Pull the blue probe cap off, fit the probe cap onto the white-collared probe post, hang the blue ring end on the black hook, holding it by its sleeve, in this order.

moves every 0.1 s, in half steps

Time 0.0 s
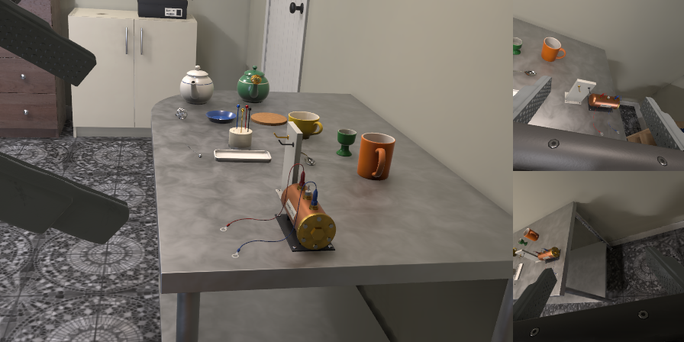C522 R483525317570553548534535413110e373475270 L470525542590540480492470405110e360533568

hold
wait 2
B500500502
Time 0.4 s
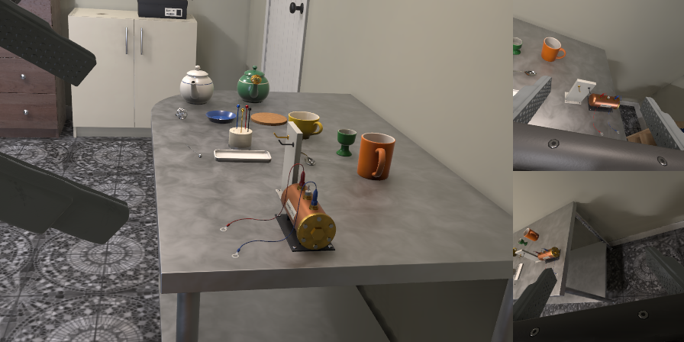C522 R483525317570553548534535413110e373475270 L470525542590540480492470405110e360533568

B500500512
B500500528
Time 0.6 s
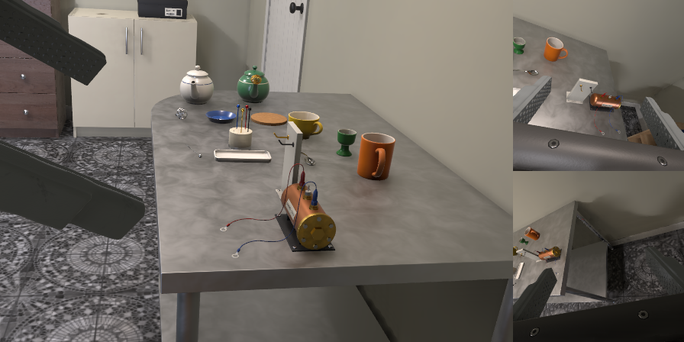C522 R485526319569553550536535413110e375475270 L466524544590540483495470405110e358533568

R501500502 L499500503 B500500544
R501500504 L497500503 B500500556
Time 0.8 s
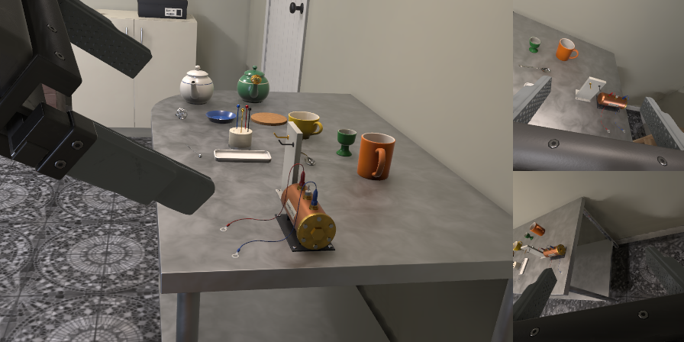C522 R492526328565553555542535416110e385475270 L456524551591540489502470405110e349533567

B500500563
R501500502 L498500501 B500500565
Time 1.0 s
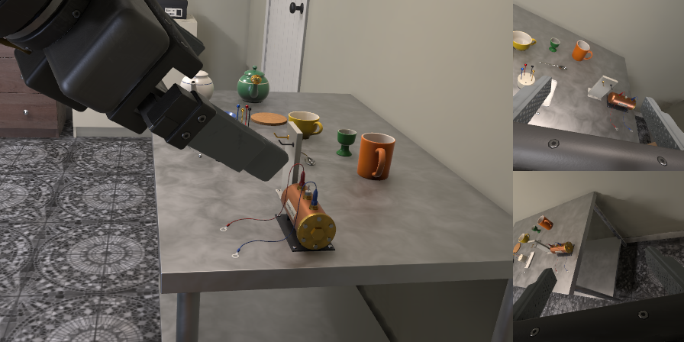C522 R501526340559553561550535421110e399475271 L443525558592540498511470405110e334533563

B500500562
B500500553
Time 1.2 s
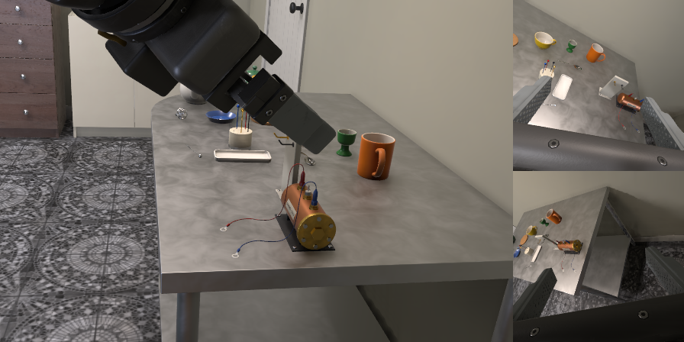C522 R507526352553553566558535426110e413475274 L429525564591540507520470407110e320533558

B500500539
L502500499 B500500524
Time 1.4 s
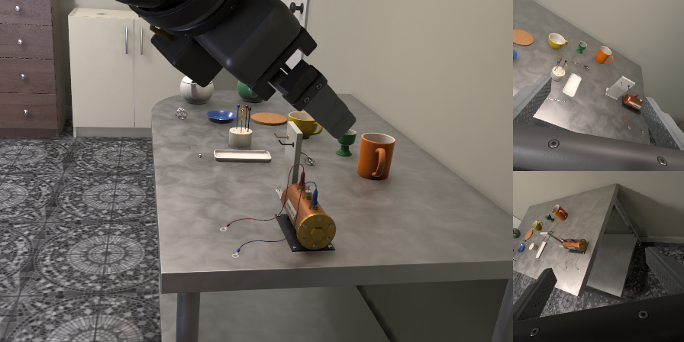C522 R510526359549553569561535429110e422475277 L421525566591540512525470408110e311533554

R499500498
R499500496 L504500499
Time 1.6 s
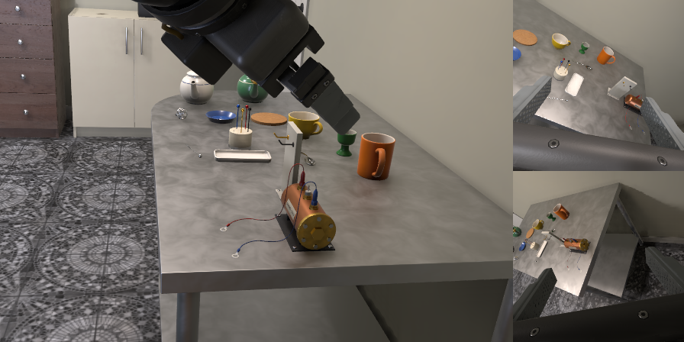C522 R511526360549553569562535430110e425475278 L420525567591540512526470408110e309533553

hold
hold
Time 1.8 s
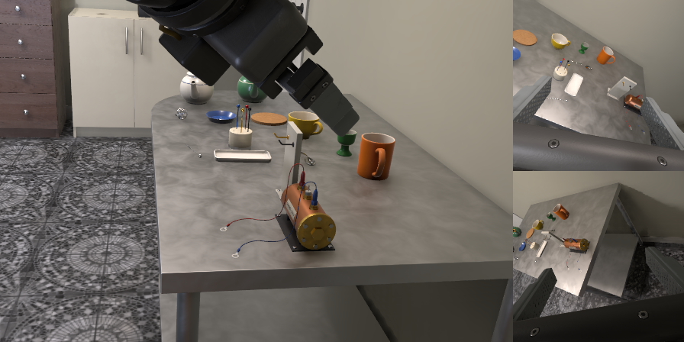C522 R511526359549553569562535430110e424475278 L421525567591540512526470408110e309533553

hold
hold
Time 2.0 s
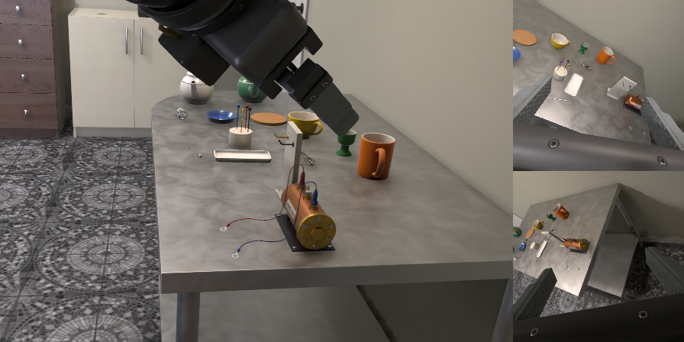C522 R511526359549553569562535430110e424475278 L421525567591540512526470408110e309533554

hold
hold
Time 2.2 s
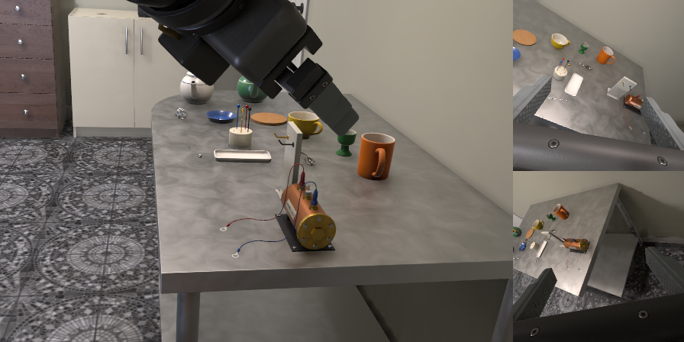C522 R511526359549553569562535430110e424475278 L421525567591540512526470408110e309533554

hold
hold
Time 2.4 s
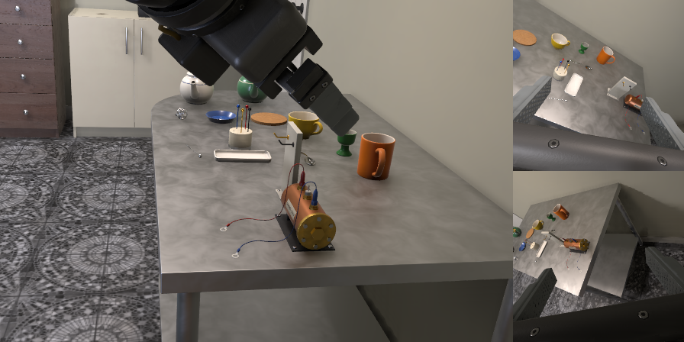C522 R511526359549553569562535430110e424475278 L421525567591540512526470408110e309533554

hold
hold
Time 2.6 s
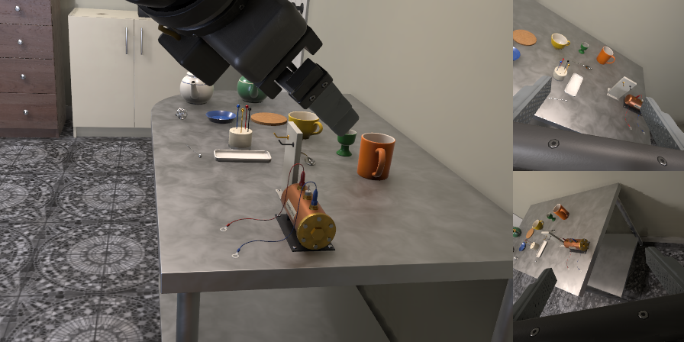C522 R511526359549553569562535430110e424475278 L421525567591540512526470408110e309533554

hold
hold
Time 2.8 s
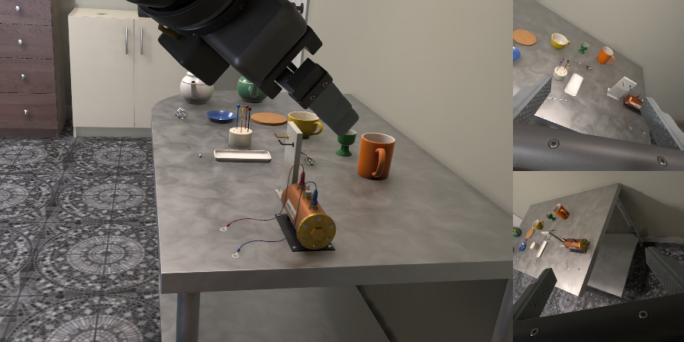C522 R511526359549553569562535430110e424475278 L421525567591540512526470408110e309533554

hold
R503502501
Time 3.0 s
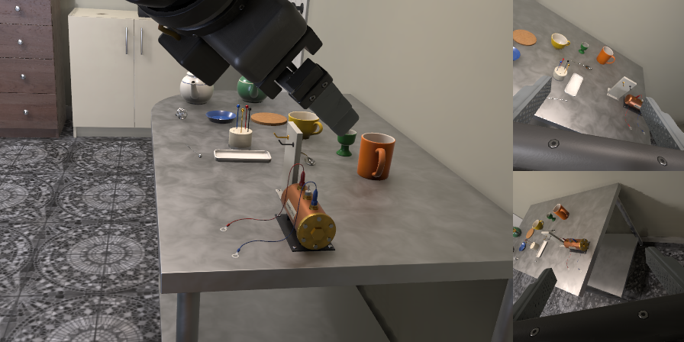C522 R511526359549553569562535430110e424475278 L421525567591540512526470408110e309533554

R510506503497498499500
R517510506497494499500
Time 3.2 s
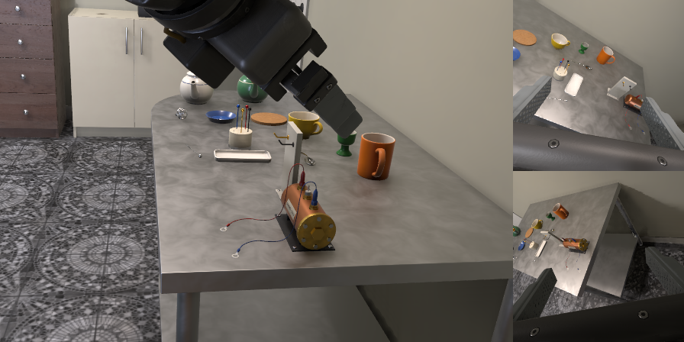C522 R512526360549553569563534430110e425475278 L421525567591540512526470408110e309533554

R528516510497492497500
R536522514495490498500e556520499
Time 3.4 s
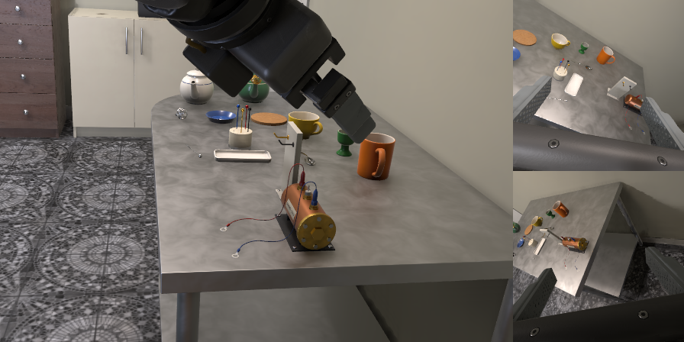C522 R515528361547554570565533432110e429476278 L421525567591540512526470408110e309533554

R542528520494486496500e567524501
R549532526492484497500e579530503
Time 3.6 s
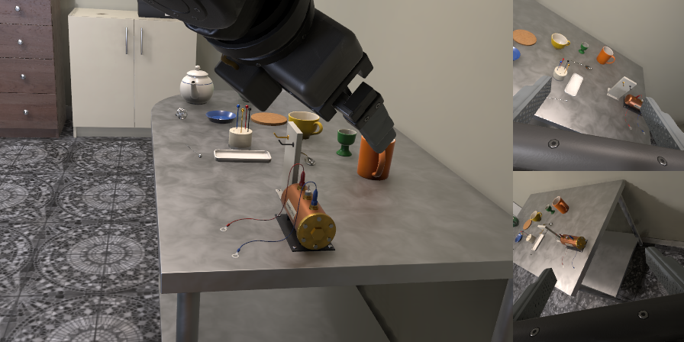C522 R519531363544555571569530435110e436478278 L421525567591540512526470408110e309533554

R553538535491482495500e591532511
R559542546491480495500e598536515
